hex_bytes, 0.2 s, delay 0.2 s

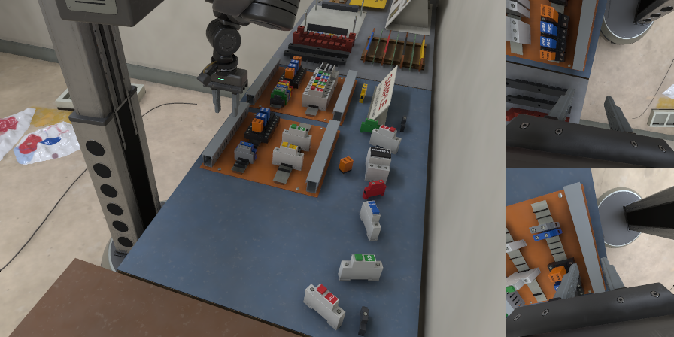R -69 611 944, 0 100 0, -94 0 35, 42. L 59 538 1416, 0 100 0, -94 0 35, 56. Base. Camera 712, 0 66 75, 100 -1 0

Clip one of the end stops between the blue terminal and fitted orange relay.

7FA8007FC80D80981B9E68008008008008008007DC8B87F86D0
